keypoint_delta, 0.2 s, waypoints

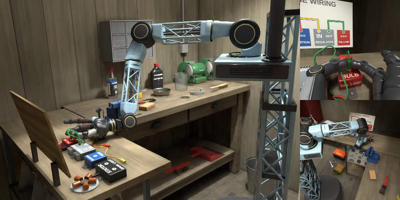R -382 448 1155, -89 1 -45, -45 2 89, 3, tips 0 -16 160, 30 99 174, 0 11 162, -30 99 174. Base. Camera 510, -1 25 97, 100 4 0

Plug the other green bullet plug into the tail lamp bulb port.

R497488498508528488496528512t500495498i500525483m500509499r500526483 B500500500
